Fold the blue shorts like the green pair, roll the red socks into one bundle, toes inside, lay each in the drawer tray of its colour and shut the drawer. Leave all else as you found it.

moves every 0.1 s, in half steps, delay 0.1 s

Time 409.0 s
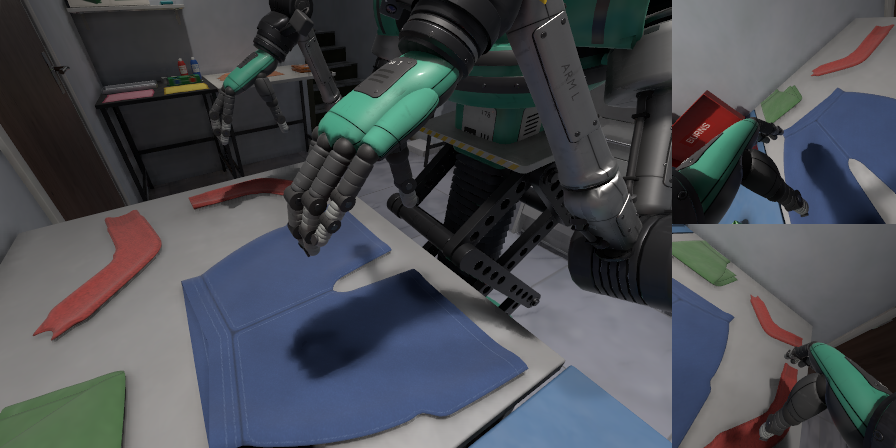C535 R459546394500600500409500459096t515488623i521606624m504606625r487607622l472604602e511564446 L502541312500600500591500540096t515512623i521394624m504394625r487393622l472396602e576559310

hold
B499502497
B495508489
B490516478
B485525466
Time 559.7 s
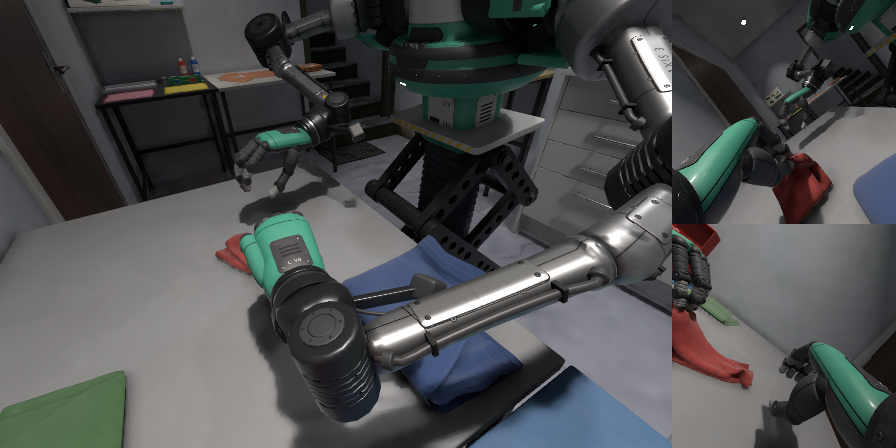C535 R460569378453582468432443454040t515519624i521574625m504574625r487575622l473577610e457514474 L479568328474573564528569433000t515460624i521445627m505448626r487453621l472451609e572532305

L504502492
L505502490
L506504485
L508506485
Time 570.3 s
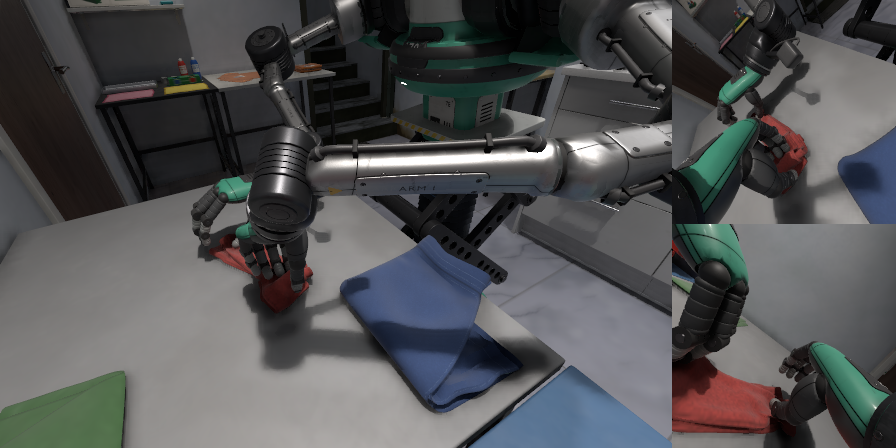C535 R446580354452582469431443456040t515519624i521574625m504574625r487575622l473577610e460520454 L479579330499600502546502411032t515477624i521430625m504431625r487431622l472430609e570523301

R496508506 L499508498531500517500t500499500
R494508508 L500506500531500517500
R491508511 L501504497528500516500
R489508512t497493500 L499504498527500512500
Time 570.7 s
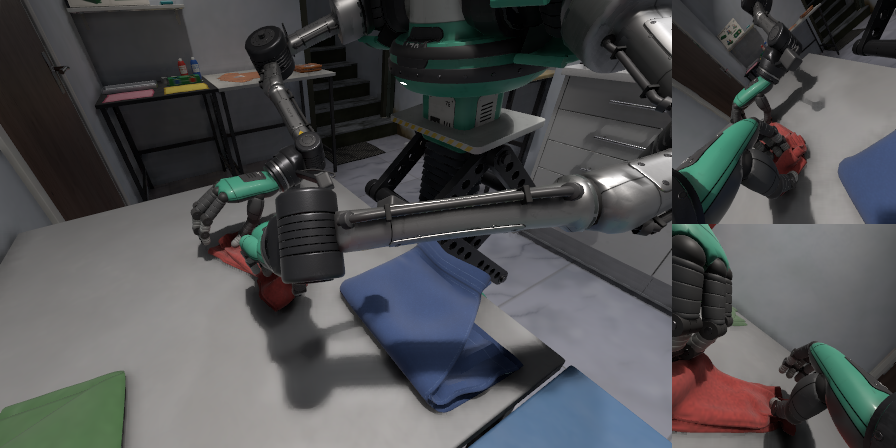C535 R446580355452582469431443456039t515520624i521574625m504574625r487575622l473577610e460520455 L478580330487596523545526414031t515476624i521431625m504430626r487430621l472428609e574526303

R488506514 L499502498523500512500e505510503
R488506514e495494510 L500500500520500508500
R487506517e495494510 L501498497513500506500
R487506517t498492501e497496511 L500498500508500504500
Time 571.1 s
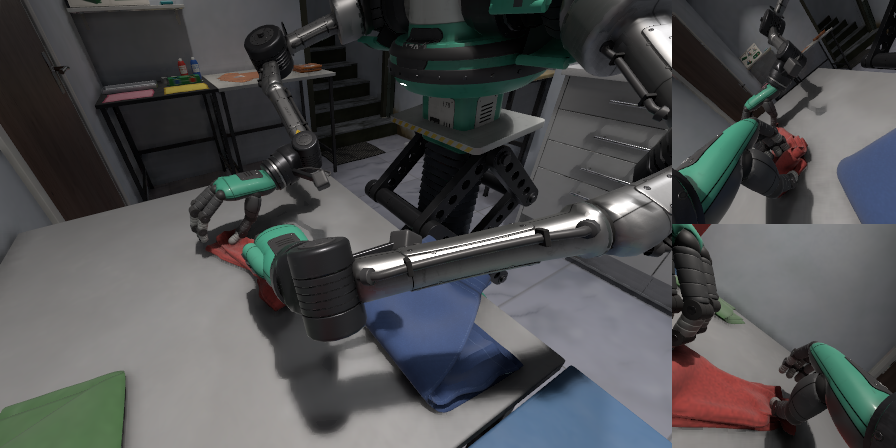C535 R444580357452582469431443456039t515520624i521574625m504574625r487575622l473577610e459520457 L478580330482592535543540419031t515476624i521431625m504430626r487430621l472428609e574528303

R488506516e498498513 L500500500
R490506516
hold
Rt497492500
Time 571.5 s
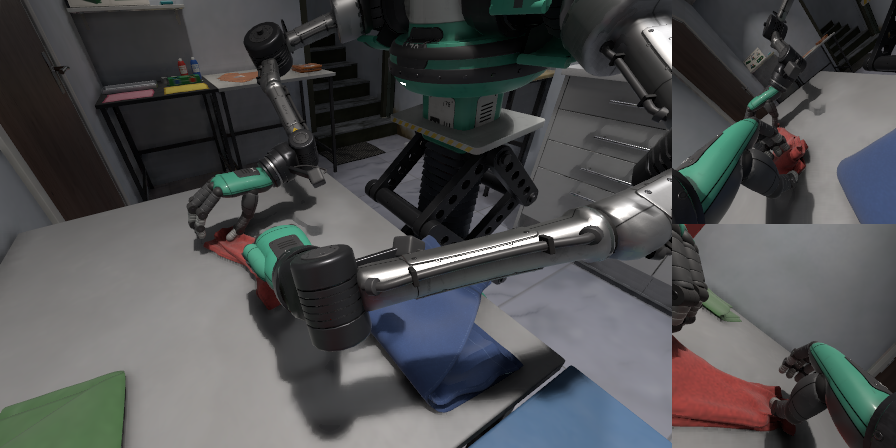C535 R442580360452582469431443456039t515520624i521574625m504574625r487575622l473577610e459518460 L478579330480591537542542420031t515476624i521431625m504430626r487430621l472428609e575528303

R497506503
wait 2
R499498504 L498498501t500506500i500494500m500494499r500494500l500494500
R501488508 L496498501500498500500t500511500i500488500m500489499r500488500l500489500
R499476511500498500500 L495494504500494500500t500516500i500484500m500485500r500484500l500484500
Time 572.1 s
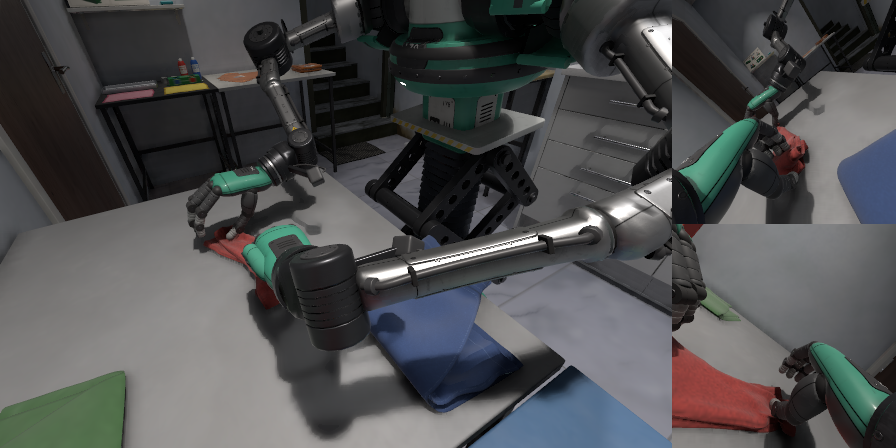C535 R442579361452582469431443456043t513516624i521574625m504574625r487575622l473577610e458518461 L478579330480591537542542420042t515481624i521425625m504425625r487424621l472422610e574528303

R503468516t499496500 L493494504500492500500t500513500i500487500m500487500r500487500l501490500
R506466523498494501500t501502500 L493494504497492499500
R511472532500492500500t502505500e492476539 L493496504497494499500l500498499
R514478542500492500500t502506500e493474544 L495496504497494499500
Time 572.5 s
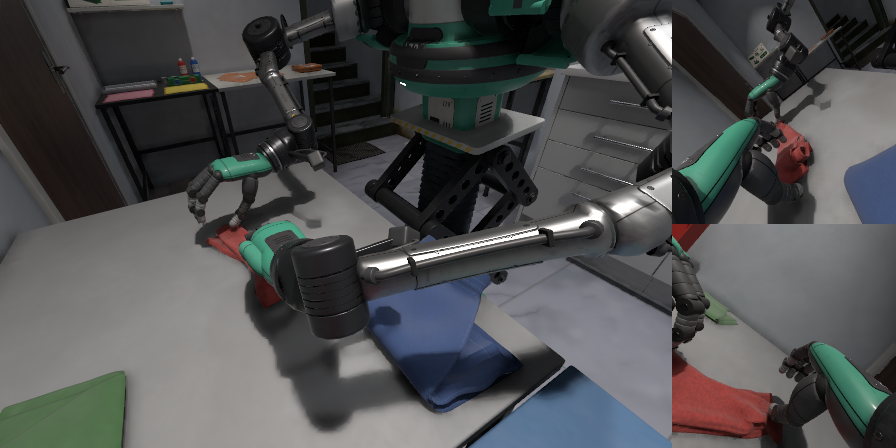C535 R443573365453582467432443454044t513515624i521574625m504574625r487575622l473577610e457514467 L476578331479591535547541422067t515494624i521412625m504412625r487411621l473412609e575528303

R520484548500492500500 L495496504497496499500t500501500
R524486553500490500500 L497496503497496497500l500499500
R525488557500490500500 L496498506495496497500
R525490557500490500500 L495498504496496499500
